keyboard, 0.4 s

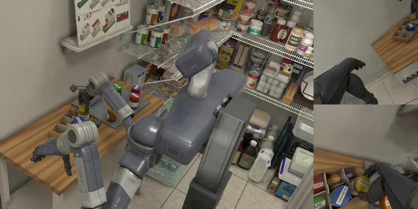R -178 950 1295, 0 100 0, -46 0 89, 44, tips 15 16 124, 24 74 125, 6 75 125, -10 42 56, -22 41 51. L -189 829 787, 0 100 0, 87 0 -50, 96, tips 15 12 123, 21 -106 124, 4 -106 125, -13 -107 122, -28 -104 102. Base. Camera 1070, 10 56 82, 98 -18 0

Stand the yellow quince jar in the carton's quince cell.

R> f29 x15
